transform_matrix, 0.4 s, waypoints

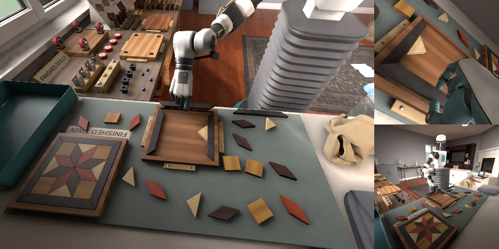R 532 -541 55, 0 0 -100, 100 9 0, 9, tips 18 30 106, 19 64 108, 6 45 62, -10 42 56, -22 42 51. Base. Camera 1012 -453 538, -63 -11 -77, -19 98 1
matrix: -0.088 0.996 0.001 0.532 0.996 0.088 -0.001 -0.541 -0.001 0.001 -1.000 0.055; gripper: 0.009; thumb: 0.018 0.030 0.106; index: 0.019 0.064 0.108; middle: 0.006 0.045 0.062; ring: -0.010 0.042 0.056; little: -0.022 0.042 0.051
base: 0.000 0.000 0.000

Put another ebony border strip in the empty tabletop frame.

matrix: -0.088 0.996 0.000 0.533 0.996 0.088 0.001 -0.541 0.001 0.000 -1.000 0.052; gripper: 0.000; thumb: 0.019 0.039 0.102; index: 0.020 0.055 0.103; ring: -0.010 0.041 0.057; little: -0.021 0.042 0.051
